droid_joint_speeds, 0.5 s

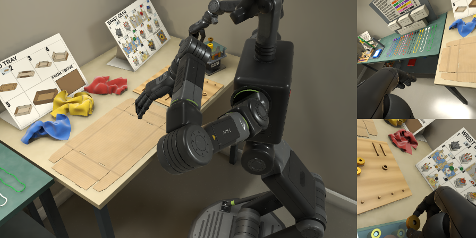R joints 50 96 -64 75 126 -49 -50, 375 -635 138, 0 0 -100, 96 27 0, 10, tips 14 30 124, 16 65 125, 6 44 62, -10 42 56, -22 42 51. L joints 138 64 -86 140 -78 107 -87, 277 239 387, 0 1 -100, -94 -34 0, 96, tips 15 12 123, 21 -106 124, 4 -106 125, -13 -107 122, -28 -104 102. Torso joints 325. Base. Camera -34 1056 1069, 23 -74 -64, -96 -27 -3

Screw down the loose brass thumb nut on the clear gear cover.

[-0.26, 0.16, 0.14, 0.51, -1.30, 0.38, 2.24, 1.00, 0.000, 0.000, 0.000, 0.000, 0.000, 0.000, 0.000, 0.000, 0.000, 0.000, 0.000, 0.000, 0.000, 0.000, 0.000, 0.00, -0.01, 0.00, 0.00, 0.00, 0.00, 0.01, 0.00, 0.000, 0.000, 0.000, 0.000, 0.000, 0.000, 0.000, 0.000, 0.000, 0.000, 0.000, 0.000, 0.000, 0.000, 0.000, 0.000, 0.000, 0.000, 0.000]
